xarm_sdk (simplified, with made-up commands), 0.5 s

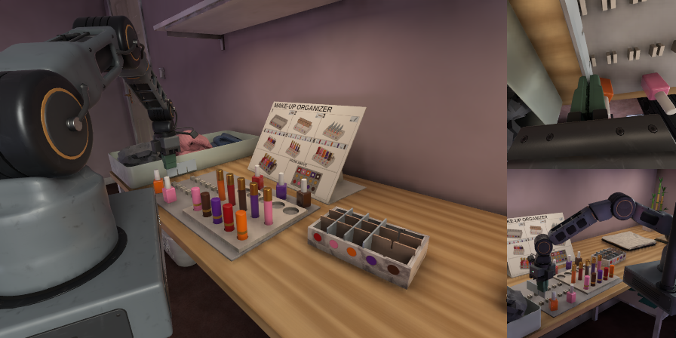R 236 564 88, 0 0 -100, 34 -94 0, 2. Base. Camera 196 -352 358, 34 88 -33, 93 -38 -5
arm.set_servo_cartesian([235.9, 564.0, 88.3, -179.9, 0.0, 19.7])
arm.set_gripper_position(16)
base.move(0.0, 0.0, 0.0)

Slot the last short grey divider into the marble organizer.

arm.set_servo_cartesian([262.7, 512.5, 162.6, -179.9, 0.0, 20.2])
arm.set_gripper_position(0)
